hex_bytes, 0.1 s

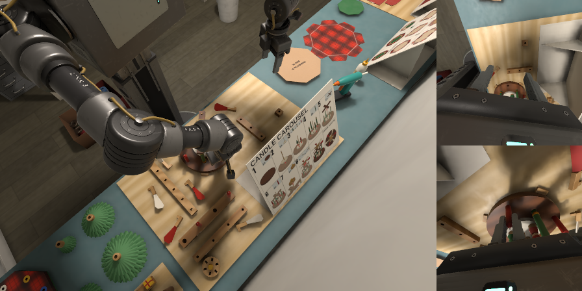R -46 794 318, -12 97 23, -88 0 -48, 13. L 140 597 587, 0 100 0, 40 0 -91, 66. Base. Camera 877, -7 91 41, 100 7 0

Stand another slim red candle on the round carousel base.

800800800800800800FFF800800800800800800678800800800
